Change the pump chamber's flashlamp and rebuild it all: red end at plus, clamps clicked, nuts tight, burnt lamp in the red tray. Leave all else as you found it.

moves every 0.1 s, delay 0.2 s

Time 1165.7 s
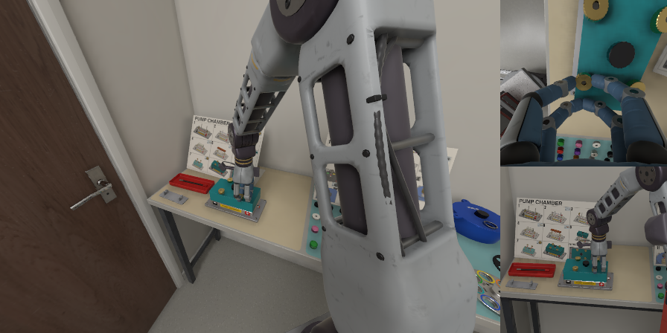C533 R496611370500600500521500598018t517484646i518517646m482503641r482494642e522483306 E482533

R500499499500514500500t502538475i499448460
R501499499500509500500i499448459
Ri499448460
Ri499449460
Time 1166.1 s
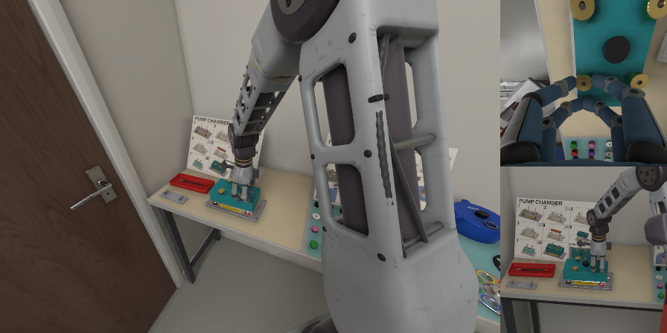C533 R496611370500600500539500592017t517484646i518517646m482503641r482494642e522483306 E482533

Ri499449460
R500500500500500500500i499449459
Ri499449459
Ri499448460
Ri499448460
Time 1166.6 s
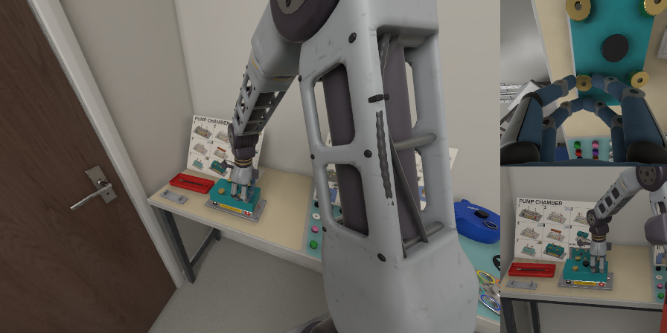C533 R496611369500600500541500591017t518484646i518517646m482503641r482494642e522483306 E482533

R500500500500500500500i499448460
Ri499448460
Ri500448459m500464470
Rm500465470r500537469
Rt500536478i500450462m500467472r500535471
Rt500519492i500471487m500484489r500517489
Rt501500500i500499500m500503500r500497500
Rt500499500i500500501m500504500r500496500
Ri500500499m500504500r500496500
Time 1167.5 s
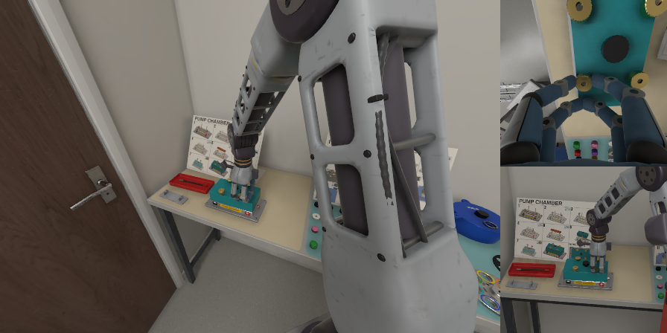C533 R495611370500600500540500592018t518484646i518517646m482504641r482494642e522483306 E482533

Rt500500499i500500499m500503500r500497500
Rt500499499i500500499
Rt500495500i500504500m500506502r500494502
Rt500493500i500506500m500512503r500489503
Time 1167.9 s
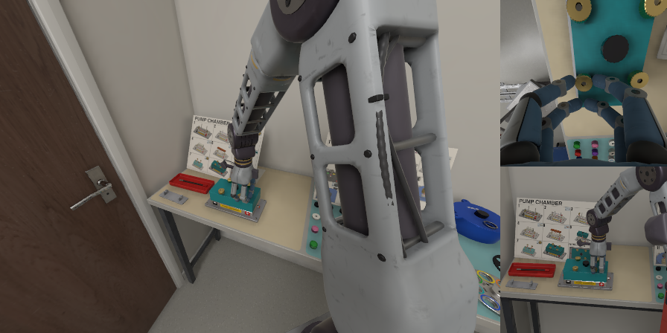C533 R495611370500600500541500591023t518482646i518520646m482508641r482490642e522483306 E482533

Rt500495501m500513504r500489504
Rt500499501i500501500m500510504r500491503
R501493500500501500500m500506503
R501483500
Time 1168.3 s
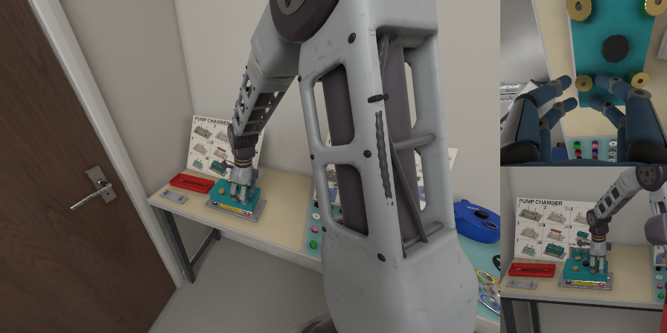C533 R495611369500600500541500591034t518475646i518525646m482518644r482481645e522483306 E482533

R500479502500497500500
R498482505500491500500m500501500
R495489510500482500500
R492495516500471500500
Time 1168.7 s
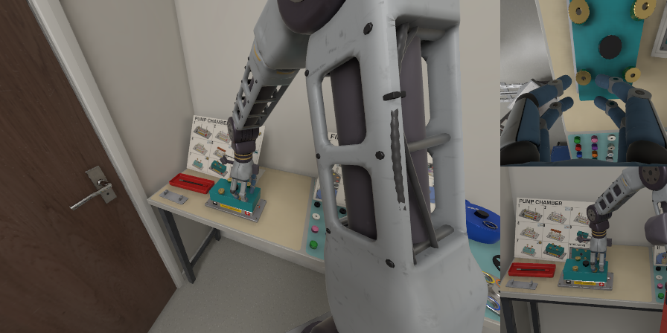C533 R496606370500600500541500591032t518476647i518524646m482524647r482476646e523482303 E482533

R489500521500461499500
R487501525500454499500
R485500527500450500500
R485500528500448500500
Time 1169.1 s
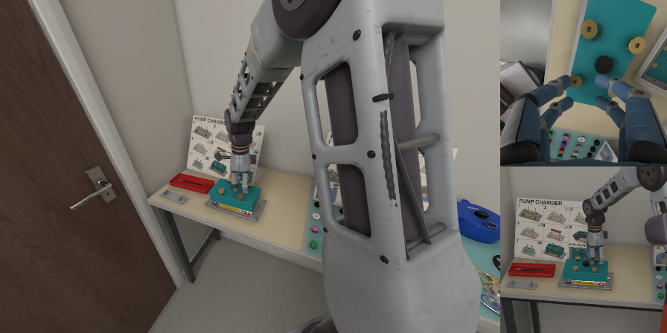C533 R493602375500600500508500600032t518476647i518524646m482524647r482476646e522483306 E482533

R485500528500447500500
R486500528500447500500
R486500526500450500500
R487500524500455500500
